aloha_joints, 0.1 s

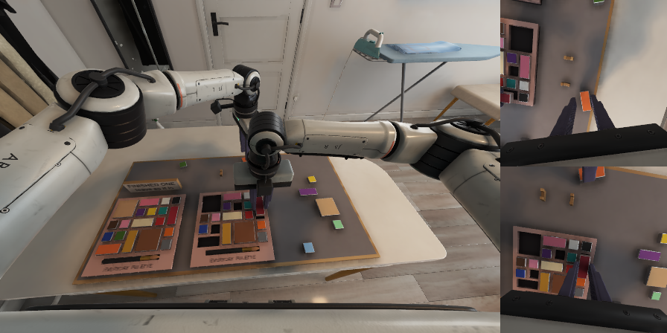R joints 80 20 -88 107 -99 92 -98, 378 -28 857, 0 0 -100, 8 -100 0, 24. L joints 94 -5 -113 41 -70 79 -26, 585 14 861, -1 0 -100, 93 38 -1, 36. Torso joints 338. Base. Head 0 50. Camera 147 0 1303, 64 0 -77, 0 -100 0
[1.635, -0.079, -1.965, 0.711, -1.217, 1.375, -0.446, 0.28, 1.395, 0.342, -1.534, 1.868, -1.733, 1.599, -1.703, 0.19, 0.338, 0.000, 0.000, 0.000, 0.001, 0.871]

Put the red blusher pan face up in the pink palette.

[1.615, -0.134, -1.964, 0.616, -1.221, 1.381, -0.465, 0.28, 1.394, 0.342, -1.533, 1.868, -1.733, 1.599, -1.704, 0.13, 0.338, 0.000, 0.000, 0.000, 0.000, 0.871]
